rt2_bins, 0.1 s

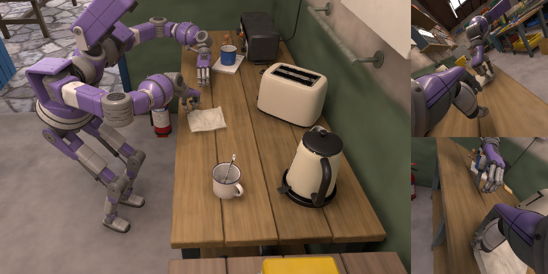R 474 99 886, 0 -1 -100, 39 92 -1, 11, tips 15 29 124, 15 65 125, 7 44 74, -10 40 66. L 472 264 924, 11 -33 -94, -29 89 -35, 40, tips 15 -19 124, 21 -74 125, 4 -75 125, -12 -75 121. Camera 905 -933 1691, -25 71 -66, 95 32 -2

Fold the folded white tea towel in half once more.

0 128 128 128 128 128 129 225 128 128 128 128 128 128 128 128 128 128 128 128 128 128 128 128 128 128 149 128 128 128 128 128 128 128 128 128 128 128 128
